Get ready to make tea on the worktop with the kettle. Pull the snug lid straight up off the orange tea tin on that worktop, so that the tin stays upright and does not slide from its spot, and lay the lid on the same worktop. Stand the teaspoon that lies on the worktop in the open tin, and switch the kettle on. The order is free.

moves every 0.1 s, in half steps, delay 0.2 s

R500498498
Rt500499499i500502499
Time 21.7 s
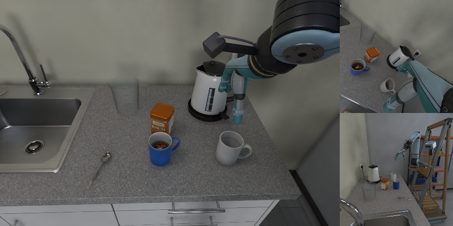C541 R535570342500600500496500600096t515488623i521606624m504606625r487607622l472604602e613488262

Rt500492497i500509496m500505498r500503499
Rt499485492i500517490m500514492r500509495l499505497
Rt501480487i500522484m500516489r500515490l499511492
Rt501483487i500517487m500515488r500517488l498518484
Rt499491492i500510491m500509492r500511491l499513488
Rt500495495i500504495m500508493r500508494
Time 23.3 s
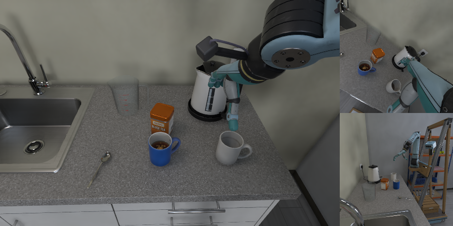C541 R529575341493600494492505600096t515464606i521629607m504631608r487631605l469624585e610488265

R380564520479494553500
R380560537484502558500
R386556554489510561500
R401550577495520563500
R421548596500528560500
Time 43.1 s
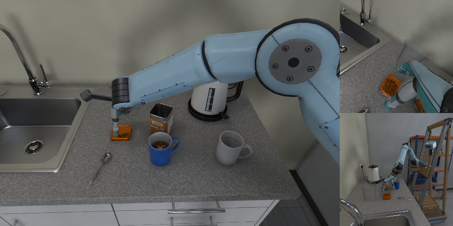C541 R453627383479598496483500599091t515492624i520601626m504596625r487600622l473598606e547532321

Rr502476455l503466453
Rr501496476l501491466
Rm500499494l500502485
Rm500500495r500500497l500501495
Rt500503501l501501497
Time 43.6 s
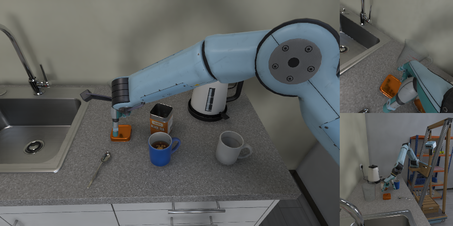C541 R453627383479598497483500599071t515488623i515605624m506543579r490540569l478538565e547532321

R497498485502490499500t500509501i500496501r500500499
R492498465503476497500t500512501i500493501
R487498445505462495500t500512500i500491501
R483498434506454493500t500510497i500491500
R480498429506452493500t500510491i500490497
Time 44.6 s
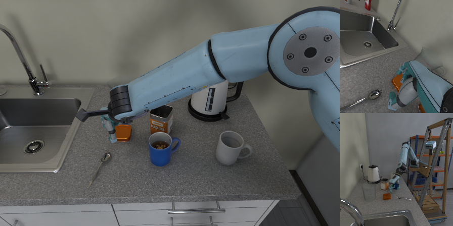C541 R449628367487599495448497585034t516514610i515583616m506543574r490540566l479539560e550529320

R482500430505450495500t500504499i501490499
R482500432505452495500i501495500
R482500430506452493500t500499500i501495500
R483500428506450493500
R482502430506450493500t501502500i500498500
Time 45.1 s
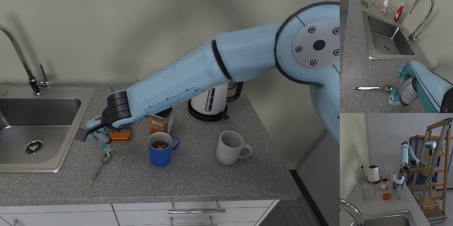C541 R445628354493600496422497562018t517523606i517569608m506543574r490540566l479539560e552528322

R482502432505452495500t501504500
R484510438505458495500t500502499i500498499
R488524450505466497500t500505499i501494498m500500498r500501498l500500498
R493544463502476499500t500501500i499500500m500501500r500501500l500499500e483530512
R495562478500484498500t500502500i500498500r500500499e476530504
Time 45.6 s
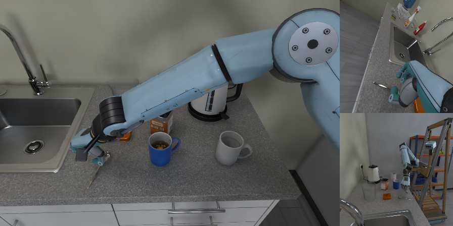C541 R441629340499600499405499532014t517526606i517566608m506543574r490540566l479539560e554533329

R499558487t500499501i499503501r500500501l500500501e477524501
R499538494m500500501e484518500
Rr500500501e494506499
R502504499
hold
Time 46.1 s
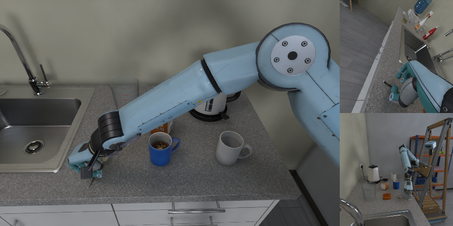C541 R440639335500600500402500521012t517527606i517566608m506544574r490540566l479539560e550539330

hold
R501514496
R501530496
R501540494
R501540496
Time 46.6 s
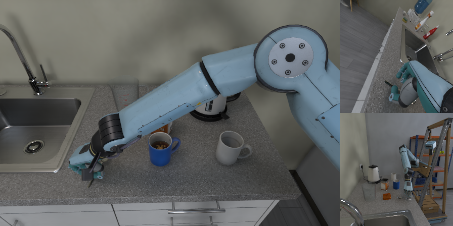C541 R440641335500600500402500521013t517527606i517566608m506544574r490540566l479539560e549539330

R501534496
R502528499
R502518499
hold
hold
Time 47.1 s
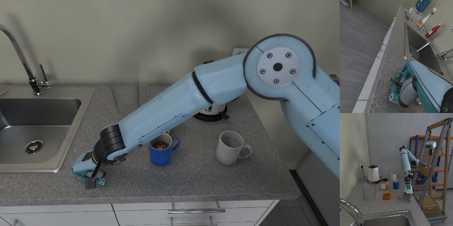C541 R440649335500600500402500521013t517527606i517566608m506544574r490540566l479539560e546542329

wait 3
R500500498
hold
R500498498
hold
R502498499
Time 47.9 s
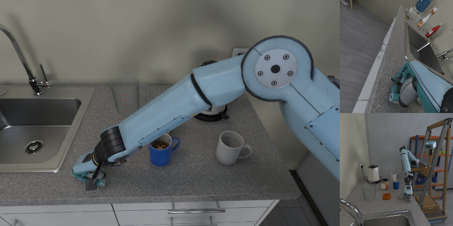C541 R440650335500600500402500521013t517527606i517566608m506544574r490540566l479539560e545543329

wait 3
Rt500504500i500497500
R500498498502500500500t500505500i500495500
hold
Ri500495500
R502498499t500502500i500495500
Ri500495500
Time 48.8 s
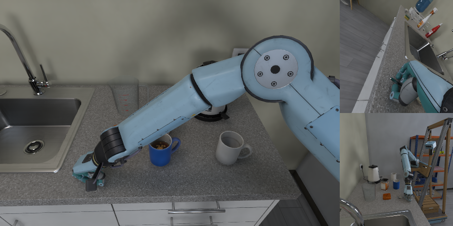C541 R440650335500600500402500521006t517532607i518562608m506544574r490540566l479539560e545542328

Rt500502500i500495500
Rt500503500i500495500
Rt500503500i500495500
Rt500503500i500495500
Rt500501500i500498500
